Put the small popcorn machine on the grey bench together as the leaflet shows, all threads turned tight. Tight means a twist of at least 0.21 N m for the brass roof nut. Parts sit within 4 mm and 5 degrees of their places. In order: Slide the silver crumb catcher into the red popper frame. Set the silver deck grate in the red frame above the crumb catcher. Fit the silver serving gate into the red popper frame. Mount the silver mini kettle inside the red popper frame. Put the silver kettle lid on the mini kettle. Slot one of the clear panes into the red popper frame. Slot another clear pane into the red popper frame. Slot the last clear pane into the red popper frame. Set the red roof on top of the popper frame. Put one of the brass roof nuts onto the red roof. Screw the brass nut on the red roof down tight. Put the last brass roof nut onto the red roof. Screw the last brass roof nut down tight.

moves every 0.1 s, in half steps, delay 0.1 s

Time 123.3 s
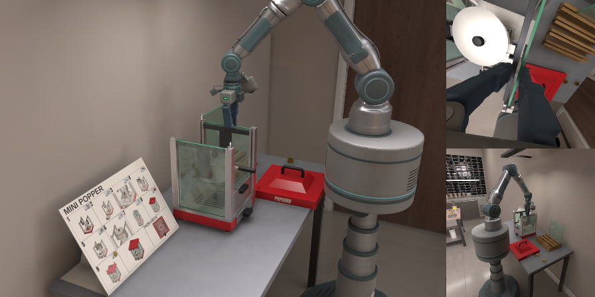C523 R513654680501600502542498591017e583526670

R499438525498516501500
R493442546498526501500
R489454574500542500500
R485462594500554500500
R482478612500562500500
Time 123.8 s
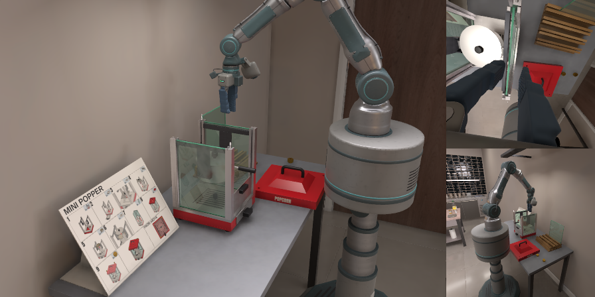C523 R511640689500600501559499581030e588522673

R480492621500568500500
R479504625500570500500
R481510625500570500500
R481514623501570502500
R481520623502570501500
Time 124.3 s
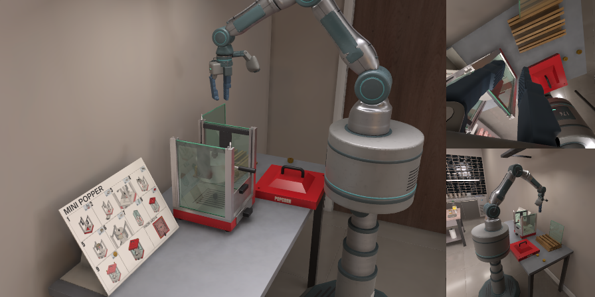C523 R505639721501600499595499532030e582530688

R478526621502568501500
R476532616502564501500
R477538603501558502500
R480544585501550502500
R484546563502538501500
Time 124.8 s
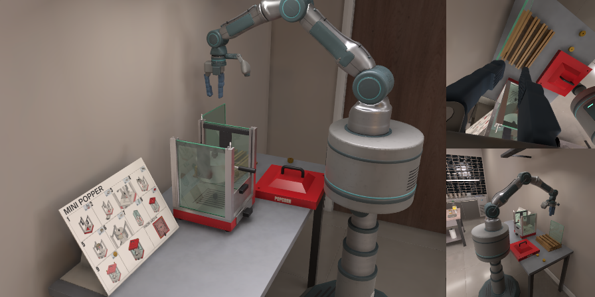C523 R499647752500600499596499472030e574546705

R488546543502526501500
R494538523502514501500
R498526509502506501500
R500512500
hold
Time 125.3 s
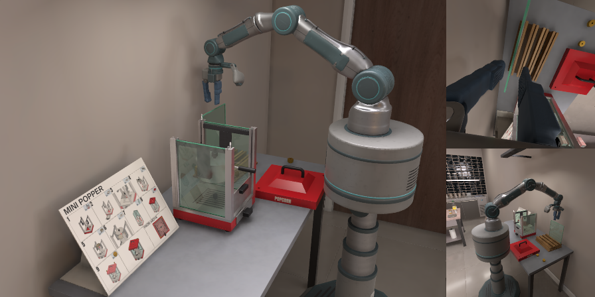C523 R496658763500600500587500451030e569557713

hold
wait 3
R501496498
hold
hold
hold
